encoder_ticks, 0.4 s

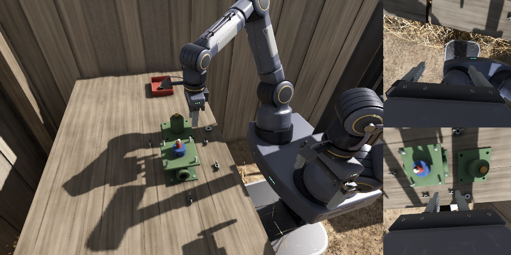R joints -6 20 19 97 -26 74 39, 427 -133 149, 1 0 -100, -9 -100 0, 40. L joints -32 -23 -6 127 -20 85 30, 220 220 173, 0 0 -100, 0 -100 0, 110. Torso joints 403. Base. Camera 607 440 641, -22 -72 -66, -96 29 0
1978,2272,2260,3155,1756,2888,2491,40,1686,1789,1975,3493,1815,3018,2384,110,403,0,0,2048

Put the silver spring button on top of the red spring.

2073,2153,2217,3394,1756,2728,2417,40,1686,1789,1975,3494,1815,3018,2384,110,403,0,0,2048
